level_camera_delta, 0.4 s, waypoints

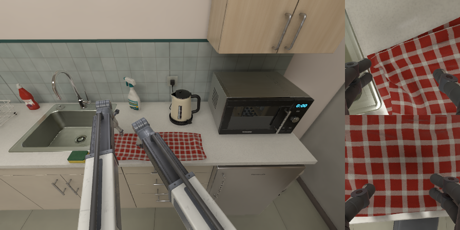R -130 704 570, 4 95 31, 100 -5 0, 80, tips 0 -49 145, 12 48 147, -12 48 147. L -363 677 672, -11 96 27, 90 21 -38, 90, tips 0 54 146, 12 -53 146, -12 -53 147. Camera 763, 0 63 77, 100 0 0

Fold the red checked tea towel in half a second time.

R500539492488500503501t500500500i500500500m500500500 L500500500500500500501t500500500i500500500m500500500
